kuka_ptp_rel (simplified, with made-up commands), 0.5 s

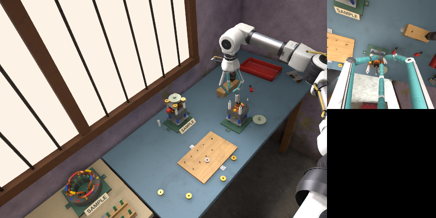R joints 105 62 -93 67 -93 98 -73, 599 -494 199, 2 -7 -100, -23 -97 7, 23, tips 0 -17 200, 15 9 200, -17 10 201. Torso joints 312. Base. Camera 60 319 1004, 60 -42 -68, -68 -72 -15

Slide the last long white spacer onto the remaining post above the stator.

PTP_REL {A1 -1.53, A2 -13.41, A3 2.17, A4 -5.98, A5 -1.51, A6 -5.20, A7 5.90}
GRIP(28.5)
SET_middle({middle_x 2.1, middle_y -1.0, middle_z -0.2})
